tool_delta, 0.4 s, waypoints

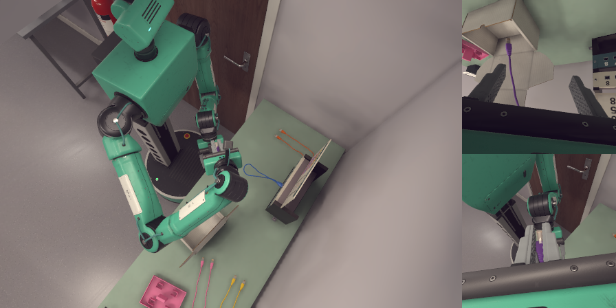R -16 797 338, -21 53 82, 97 0 25, 10. L -28 1115 382, 17 75 -64, 97 0 26, 90. Base. Camera 1396, 4 93 36, 100 -4 0

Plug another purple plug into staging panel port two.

R499500500500500500490 L520500521500500500500 B500500500
